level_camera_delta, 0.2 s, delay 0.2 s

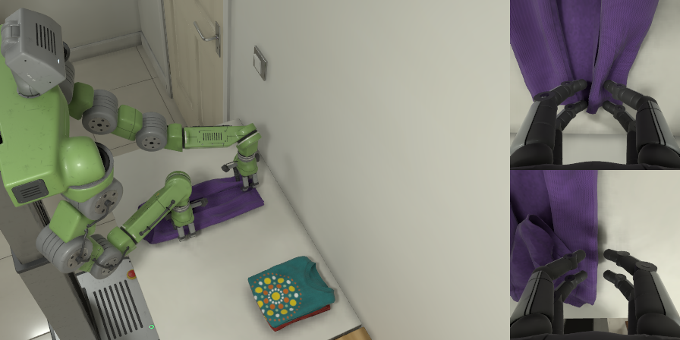R -167 1619 977, 0 100 0, 43 0 -90, 26, tips 19 -21 147, 18 21 147, -18 21 146, -18 -21 147. L 39 1631 1192, 0 100 0, -43 0 90, 24, tips 18 20 147, 18 -20 147, -18 -20 147, -18 20 146. Base. Camera 1658, 4 79 61, 100 -5 0

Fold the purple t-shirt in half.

R507496487500500500500t500500500i500500500m500500500r500500500 L503493492500500500501t500501500i500500500m500500500r500500500 B500500500
